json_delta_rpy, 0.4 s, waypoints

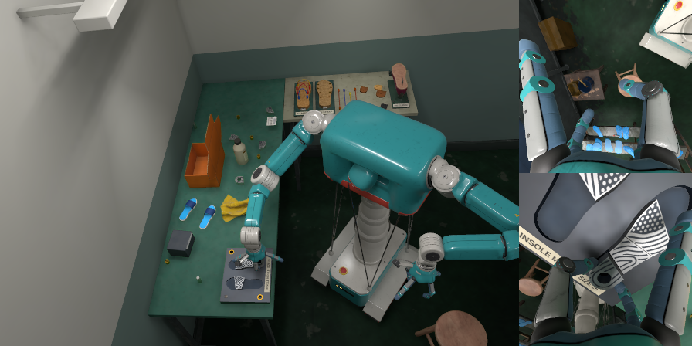R 561 -228 37, 1 0 -100, -81 -58 0, 34, tips 0 -23 122, 99 0 106, 0 24 122, -98 0 107. L 361 350 187, 18 4 -98, -35 -93 -10, 56, tips 0 35 123, 96 0 109, 0 -35 123, -93 0 111. Base. Camera 1036 455 1598, -42 -48 -77, -63 77 -14

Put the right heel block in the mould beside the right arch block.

{"right": {"position": {"x": 0.6, "y": -1.4, "z": -2.8}, "grip": 0.16, "thumb": {"thumb_x": 0.0, "thumb_y": 21.4, "thumb_z": -11.5}, "index": {"index_x": -0.1, "index_y": 0.0, "index_z": 0.3}, "middle": {"middle_x": 0.0, "middle_y": -30.1, "middle_z": -17.4}, "ring": {"ring_x": -0.5, "ring_y": 0.0, "ring_z": -0.1}}, "left": {"position": {"x": -0.1, "y": 0.0, "z": 0.0}, "index": {"index_x": -0.4, "index_y": 0.0, "index_z": 0.6}, "middle": {"middle_x": 0.0, "middle_y": -0.1, "middle_z": 0.1}, "ring": {"ring_x": -3.8, "ring_y": 0.0, "ring_z": -3.7}}, "base": {"forward": 0.2, "left": 0.0, "turn_left": 0.0}}
